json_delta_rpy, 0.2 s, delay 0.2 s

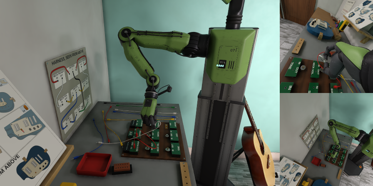R 354 -265 935, -1 14 -99, 100 2 0, 0, tips 17 36 106, 26 54 108, 6 46 62, -10 43 55. Base. Camera 1025 8 1412, -82 -42 -38, -45 90 -2

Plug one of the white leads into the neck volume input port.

{"arm": {"position": {"x": -17.5, "y": 9.4, "z": -9.5}, "rotation": {"roll": 3.7, "pitch": 4.9, "yaw": -4.7}, "thumb": {"thumb_x": -1.0, "thumb_y": 0.1, "thumb_z": 0.9}, "index": {"index_x": 0.1, "index_y": 1.2, "index_z": 1.6}, "ring": {"ring_x": 0.0, "ring_y": 0.0, "ring_z": 1.1}}}
